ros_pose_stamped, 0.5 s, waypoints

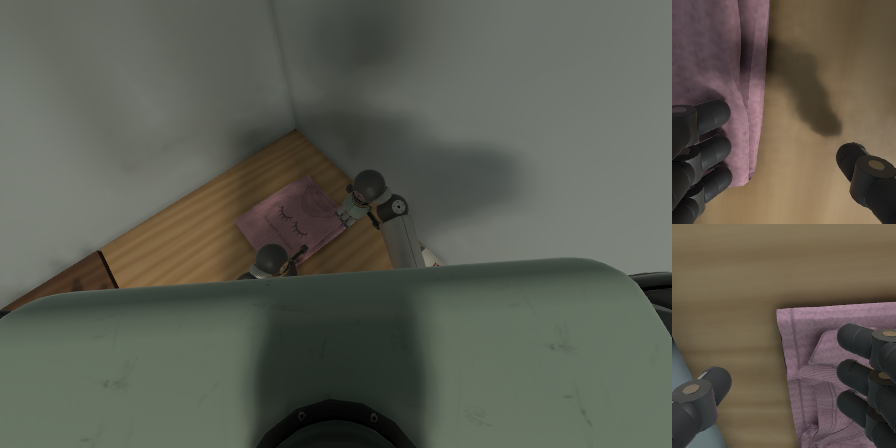R 449 -91 113, 20 5 -98, -57 82 -8, 64, tips 0 -42 145, 23 40 146, 0 40 146, -23 40 146. L 268 142 30, 3 2 -100, -80 -60 -3, 64, tips 0 41 145, 23 -40 147, 0 -40 147, -23 -40 147. Base. Head -4 66. Camera 112 -4 787, 41 -3 -91, -7 -100 0
right_pose: {position: {x: 0.4493, y: -0.0909, z: 0.1125}, orientation: {x: -0.300, y: 0.948, z: -0.007, w: 0.105}}
right_gripper: {position: 0.0638}
right_thumb: {thumb_x: 0.0000, thumb_y: -0.0416, thumb_z: 0.1448}
right_index: {index_x: 0.0230, index_y: 0.0398, index_z: 0.1464}
right_middle: {middle_x: 0.0000, middle_y: 0.0399, middle_z: 0.1462}
right_ring: {ring_x: -0.0230, ring_y: 0.0403, ring_z: 0.1462}
left_pose: {position: {x: 0.2685, y: 0.1424, z: 0.0302}, orientation: {x: -0.893, y: 0.449, z: -0.009, w: 0.014}}
left_gripper: {position: 0.0639}
left_thumb: {thumb_x: 0.0000, thumb_y: 0.0415, thumb_z: 0.1448}
left_index: {index_x: 0.0230, index_y: -0.0402, index_z: 0.1469}
left_middle: {middle_x: 0.0000, middle_y: -0.0401, middle_z: 0.1469}
left_ring: {ring_x: -0.0230, ring_y: -0.0398, ring_z: 0.1471}
base: {forward: 0.0000, left: 0.0000, turn_left: 0.000}
head: {pan: -0.070, tilt: 1.151}

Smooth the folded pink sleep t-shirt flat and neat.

right_pose: {position: {x: 0.4487, y: -0.0909, z: 0.1128}, orientation: {x: -0.300, y: 0.948, z: -0.007, w: 0.106}}
right_thumb: {thumb_x: 0.0000, thumb_y: -0.0420, thumb_z: 0.1448}
right_index: {index_x: 0.0230, index_y: 0.0401, index_z: 0.1464}
right_middle: {middle_x: 0.0000, middle_y: 0.0403, middle_z: 0.1462}
right_ring: {ring_x: -0.0230, ring_y: 0.0404, ring_z: 0.1462}
left_pose: {position: {x: 0.2763, y: 0.1311, z: 0.0552}, orientation: {x: -0.893, y: 0.450, z: -0.009, w: 0.013}}
left_gripper: {position: 0.0643}
left_thumb: {thumb_x: 0.0000, thumb_y: 0.0421, thumb_z: 0.1450}
left_index: {index_x: 0.0230, index_y: -0.0406, index_z: 0.1475}
left_middle: {middle_x: 0.0000, middle_y: -0.0398, middle_z: 0.1464}
left_ring: {ring_x: -0.0230, ring_y: -0.0398, ring_z: 0.1461}
base: {forward: -0.0002, left: 0.0000, turn_left: 0.000}
head: {pan: -0.073, tilt: 1.150}
